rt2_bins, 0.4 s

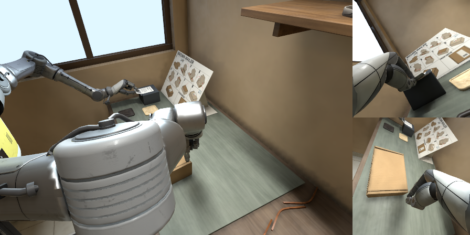R 637 -126 162, -8 -16 -98, 48 86 -18, 0, tips 17 43 134, 19 56 135, 7 47 74, -11 44 65. L 637 587 94, 82 0 -57, -57 0 -82, 0, tips 18 -45 133, 18 -58 135, 7 -47 70, -11 -44 62. Base. Camera 417 -584 690, 31 76 -58, 91 -42 -6

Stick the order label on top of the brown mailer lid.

0 128 128 128 128 128 128 255 128 128 128 128 128 128 128 128 128 128 128 128 111 128 158 127 124 128 255 128 128 128 128 128 128 128 128 127 128 127 127 128 128 128
